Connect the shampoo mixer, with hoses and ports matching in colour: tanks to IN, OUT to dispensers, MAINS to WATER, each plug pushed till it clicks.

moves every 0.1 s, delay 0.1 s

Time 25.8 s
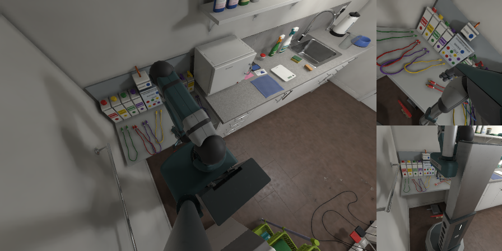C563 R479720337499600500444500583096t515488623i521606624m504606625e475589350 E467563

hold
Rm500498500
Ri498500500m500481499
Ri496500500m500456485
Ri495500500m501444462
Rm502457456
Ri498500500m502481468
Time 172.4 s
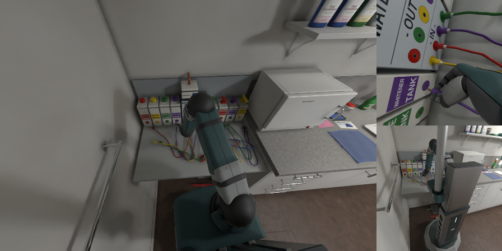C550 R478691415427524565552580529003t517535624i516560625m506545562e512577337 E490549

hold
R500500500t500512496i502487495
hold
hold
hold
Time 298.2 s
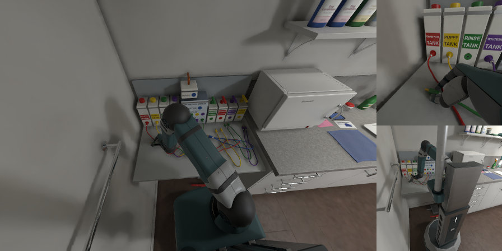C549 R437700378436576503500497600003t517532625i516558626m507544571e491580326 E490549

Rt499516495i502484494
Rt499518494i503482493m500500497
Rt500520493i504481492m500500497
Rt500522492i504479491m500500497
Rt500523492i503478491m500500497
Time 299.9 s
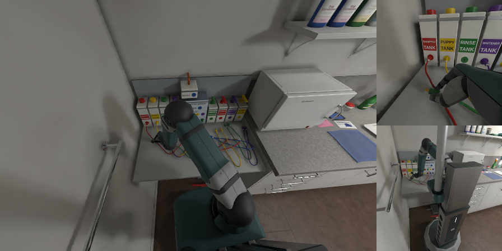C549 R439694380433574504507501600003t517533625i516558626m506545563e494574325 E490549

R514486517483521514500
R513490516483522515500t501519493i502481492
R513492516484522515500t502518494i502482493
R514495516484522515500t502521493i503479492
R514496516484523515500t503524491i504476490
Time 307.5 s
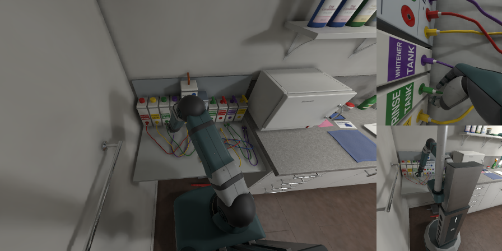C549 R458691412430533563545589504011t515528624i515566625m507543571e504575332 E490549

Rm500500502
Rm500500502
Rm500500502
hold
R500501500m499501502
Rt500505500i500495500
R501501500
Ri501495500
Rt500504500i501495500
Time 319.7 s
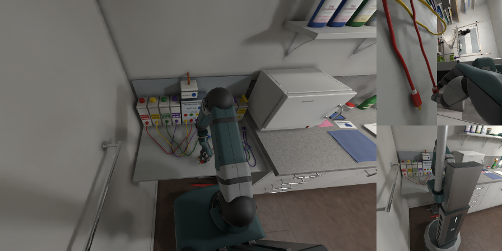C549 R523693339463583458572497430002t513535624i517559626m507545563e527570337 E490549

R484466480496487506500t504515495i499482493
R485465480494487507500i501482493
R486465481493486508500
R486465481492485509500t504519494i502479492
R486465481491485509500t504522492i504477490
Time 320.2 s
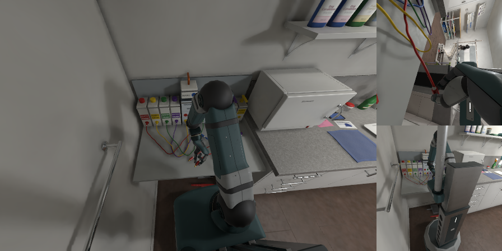C549 R514674328466575444586500449003t514534624i516559626m507545562e521557324 E490549

R486465481491484509500t504525490i505474488
R486465482490484510500t504528488i505471486
R487465483489484510500t505530486i505469484
R486464484488483510500
R485464484488483510500
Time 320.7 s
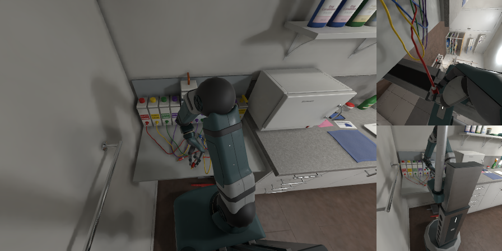C549 R507655317474559424596509475002t514534624i516558626m507545562e517549312 E490549

R484463486488483510500t504530487
R484465491489485510500
R484472504491488512500
R486481517494491515500
R491494527496492522500
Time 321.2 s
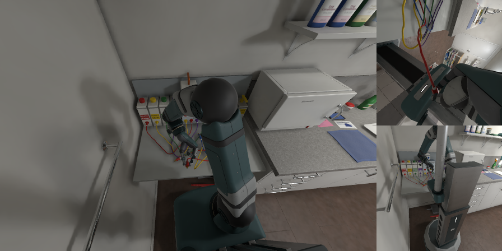C549 R499637312489540409597525499002t514534624i516558626m507545562e515544304 E490549

R496505533497491528500
R499510534499489531500
R499511534500486531500
R498510532502484529500
R498510531503482528500
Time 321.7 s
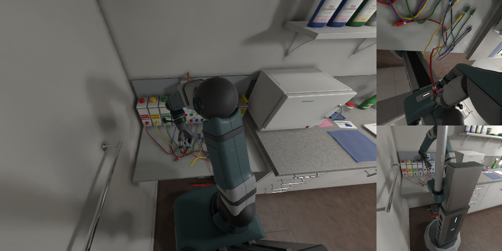C549 R496638327491530405573566514002t514534624i516558626m507545562e517547309 E490549

R498510530504480527500
R498510530505478525500
R497509529506477524500
R498509528506476522500
R498509528507474521500
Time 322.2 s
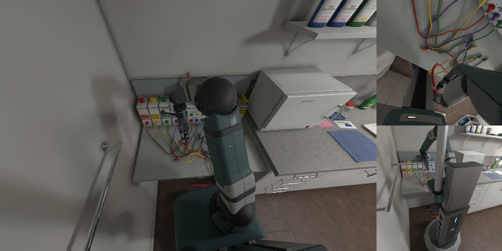C549 R496643343510536407526589537002t514534624i516558626m507545562e518549313 E490549

R498509528507473520500
R497508527508472518500
R498508527508472517500
R498509526509472515500
R499509526510471514500
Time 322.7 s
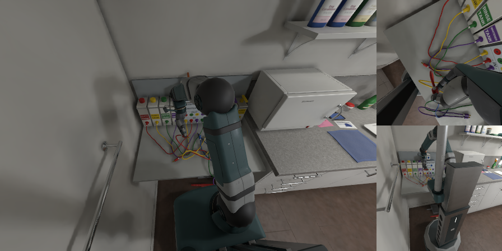C549 R495648358537554424474584547002t514534624i516558626m507545562e518551316 E490549

R499509526510470513500
R499509525511470511500
R499510525511470510500
R500510525512470508500
R500511526513470507500
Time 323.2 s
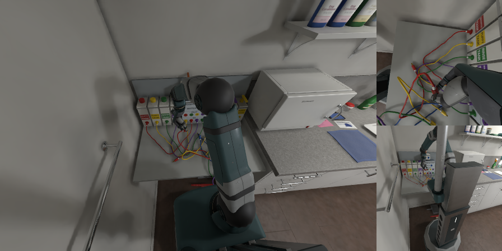C549 R495655374555576466432565533002t514534624i516558626m507545562e518551316 E490549

R500511526514470505500
R501512526514469504500
R501513527515469502500
R501515528515470501500
R501517530516471499500
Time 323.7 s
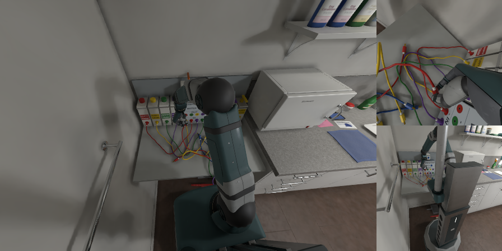C549 R495661389555583511417555508002t513534624i516558626m507545562e519551317 E490549

R502518532516471498500
R502520533516473496500
R502521535515477496500
R501522535513482496500
R500518528508490497500
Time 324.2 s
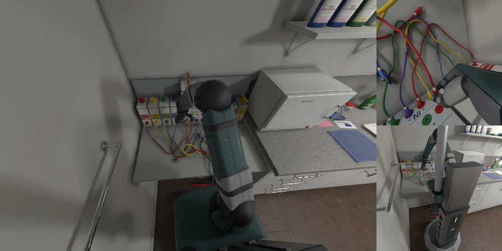C549 R495670408542571557421560484002t512534624i516558626m507545562e518557323 E490549

R500513519
R500507509t506527489i505472487
R500503503t505520493i504479492
Rt505514496i503485495
hold
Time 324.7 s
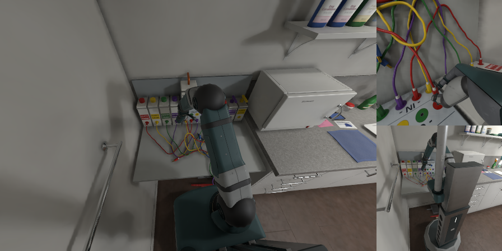C549 R495676417538565565424563482002t512535624i520558626m507545562e517563329 E490549

hold
hold
hold
hold
Rt506516495
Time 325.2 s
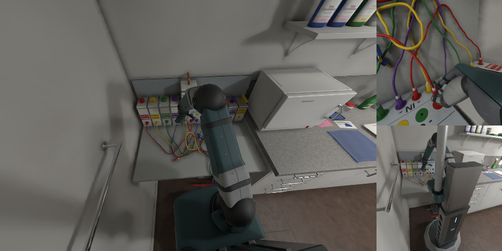C549 R495676417538565565424563482003t513534624i518558626m507545562e517563329 E490549

hold
R500500500501502501500
R500499500502504503500
R500499500503506504500
R500499500504507505500
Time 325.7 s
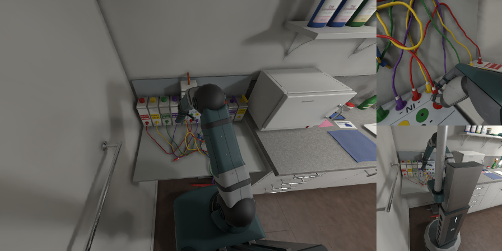C549 R495675417539565565422561486003t515533624i518558626m507545562e517562328 E490549

R499500500504507506500
R499500501504507506500
R499500501503506505500
R500500502502505504500
R500499502
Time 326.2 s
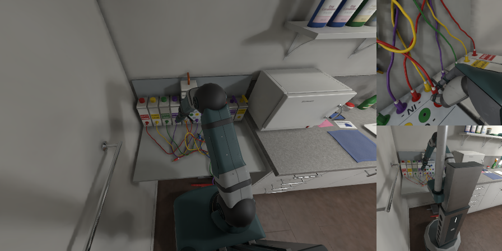C549 R495675417541565564416554498003t515533624i518558626m507545562e518562328 E490549

R500500502501501501500
hold
hold
hold
hold
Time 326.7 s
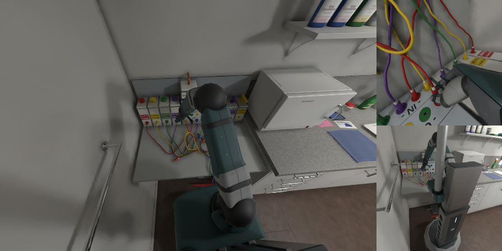C549 R495675418541565564415553501003t515533624i518558626m507545562e518562328 E490549

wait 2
R500499500499500499500
R500499500498499499500
R500499501498499499500
R500500500498498498500t506516495
R500500500498498498500
R500499501498498498500
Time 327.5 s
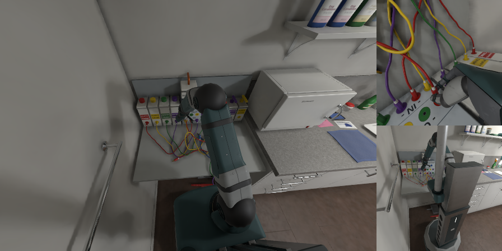C549 R495675418541566563416554498003t515533624i518558626m507545562e518562328 E490549

R499499501497498498500
R500499501
R500499501498499499500
hold
R500500501
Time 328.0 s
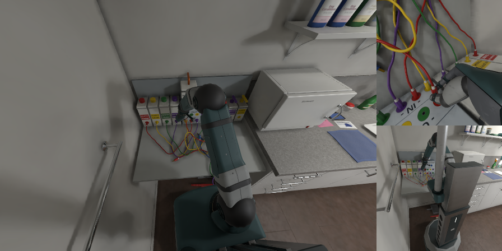C549 R495675418541567562418557493003t517533624i518558626m507545562e517563329 E490549

R499501502
R499501504
R499501504
R500501504
R500500504t502516495i500485495
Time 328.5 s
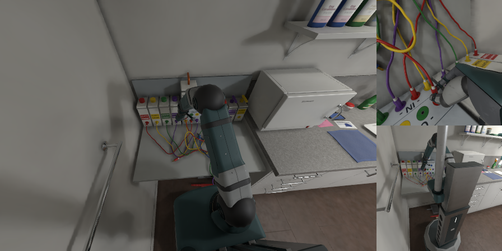C549 R494675419541567562418557493003t517533625i518558626m507545562e517564329 E490549

R500499504500500500500
Rt503519494i502482493
Rt504521492i504478491
Rt504523491i505475489
Rt503526489i503472487
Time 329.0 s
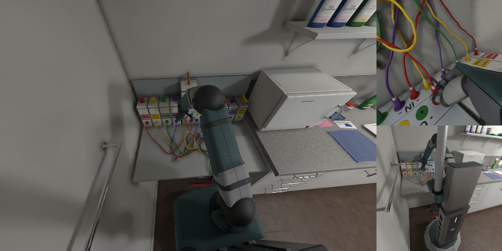C549 R494675420542567561418557493002t516534624i518559627m507545562e517564330 E490549

Rt504529487i504470485
Rt504531486i506469485
hold
Rt504530486i505469484
Rt505533483i506466481
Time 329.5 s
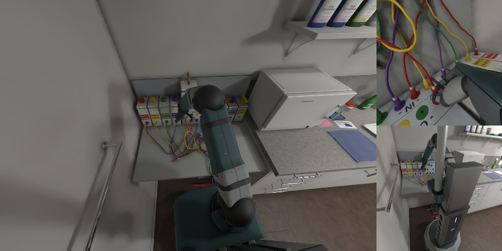C549 R494675420542567561418557493002t516535624i516559626m507545562e517564330 E490549

R501499502t505536481i507464479
R502498503i507463479
R502497505
R501497507
R501497509500501500500
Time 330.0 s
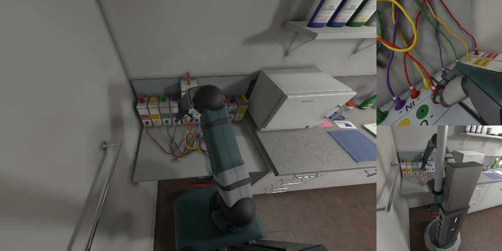C549 R495675421542567561419558493001t515535624i516559626m507545562e517565330 E490549

R501497510
R501498506
R500499504
hold
hold
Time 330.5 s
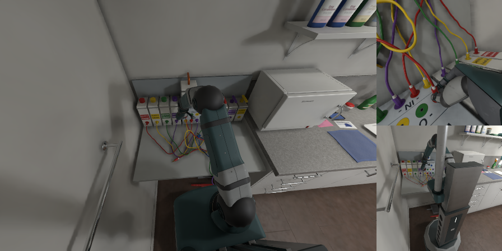C549 R495675422542568560419558493001t515535624i516559626m507545562e517565331 E490549

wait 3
R500500502t502519493i503479492
R500501500t500499500i500499500
R500501499501499500500t500498500i500502500
R500500499t500496500i499504500
R500500496501499500500t500494500i499507499m500500502
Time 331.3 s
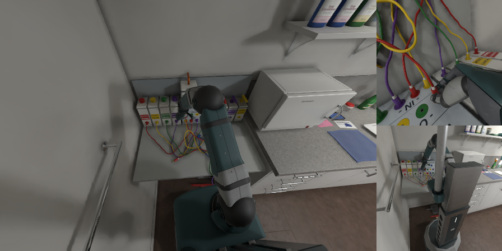C549 R494675421542567561419558493005t515532624i516561627m507545562e517565331 E490549

R501500493502499500500t501494500m500497504
R501500490502498500500t500497500i499503499m500499505
R501500490502498500500m499498508
R500500490t500501500i500499500m499500503
R500500491501499500500i500499500m500498504
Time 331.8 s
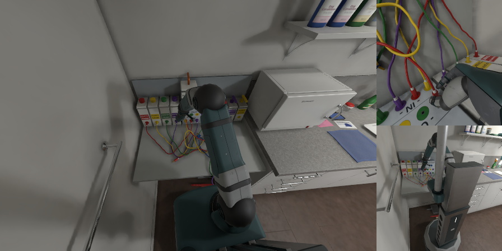C549 R495675418540565564419558492012t515527624i515566625m507543568e517563329 E490549

R500499494501499500500m500500502
hold
Rm500501502
hold
Rm500501502
hold
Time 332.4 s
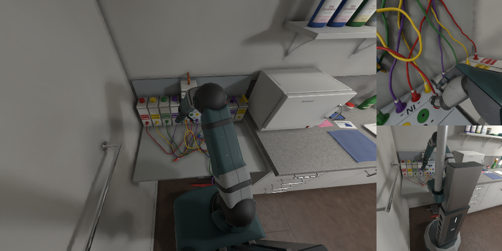C549 R495675416539564565419558492011t515528624i515566625m506543573e517561327 E490549

hold
R501501500
R501502501t500504500i500495500m500500501
hold
R500500500t500504500i500495500
Rt500504500i501494500
Rt500504500i501495500
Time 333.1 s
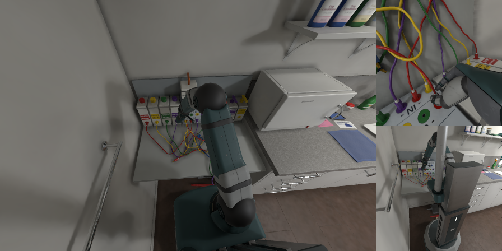C549 R495676416540564565419558492005t515532624i515561626m507543574e518561327 E490549

Rt500504500i501495500
Rt500504500
Rt500503499i500496499
Rt501512496i502487495m500500497
R500500502t502519492i504479491
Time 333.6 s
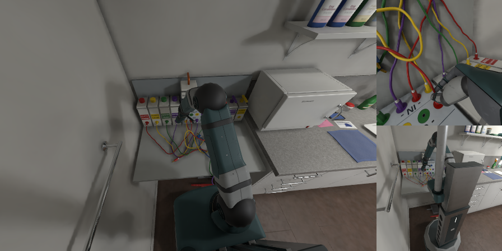C549 R495675416540564565419558492000t515536624i516556626m506543574e518561327 E490549

R500499504t502518493i504481492m500500497
R501498505t502518493m500500497
R501498506i504481492m500500497
R501498508m500500497
R500498509t501517494m500500497
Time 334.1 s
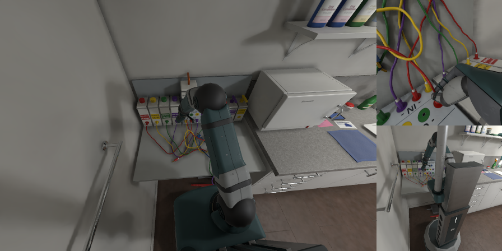C549 R495675417540565565419558492000t516537624i516554625m507543570e518562328 E490549

R500498510501501500500i503483493m500500497
R501498512t501516494m500500497
R501498513t501515495i503484494m500500497
R500497514m500500497
R500497516m500501498
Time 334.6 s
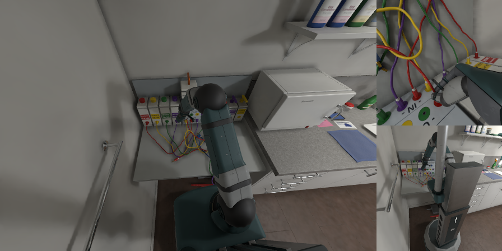C549 R496675418540565564419558492000t516537624i516554625m507544565e518562329 E490549

R501497517t500514495i502485494
R501497516i501486494m500501499
R501497516t499513496
R501498516
R501499516t500515495i502483493
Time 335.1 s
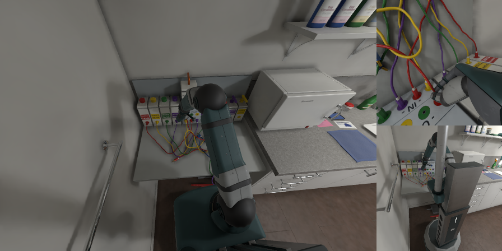C549 R496674419541565564419558492000t517537624i517555625m507545563e518562330 E490549

R500499516t500517494i503481492
R499499516
R499498516
R500498514
R499500507t499511496i500487495m500500502
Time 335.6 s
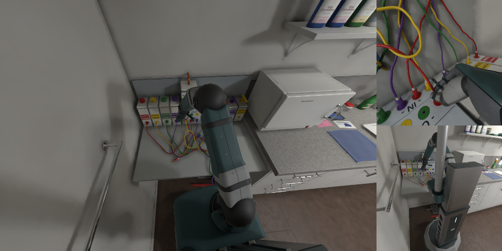C549 R495675419541565564419558492000t518538624i518555626m507545563e518563330 E490549

R498502500502499501500t498500499i499499498m500499506
R498502499t498492501i499509500m500497509
R499501499t498491501i498511500m500499505
R500501498t498491501i497511500m500500502
R500500496t499496500i498505500m500500502
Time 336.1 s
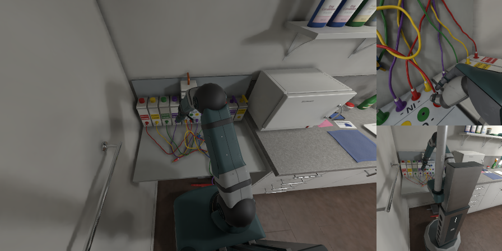C549 R495675416540565565419558492007t516531624i516563625m507543570e518562328 E490549

Ri500501500m500500502
Ri500499500m500500502
R501500500m499500502
Ri500499500m499500502
Rm500501502
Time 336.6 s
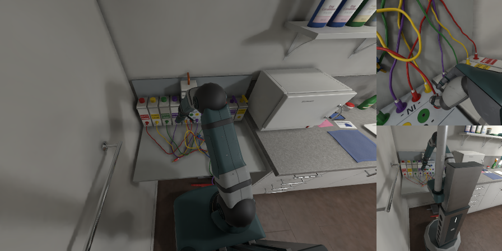C549 R495675416540565565419558492011t515528624i515566625m506543573e518561327 E490549

Rm500501501
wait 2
Rt500499500i500501500
R500499499
R498496498500499500500
R495493497
R493490495500498500500
R493489494500498500500
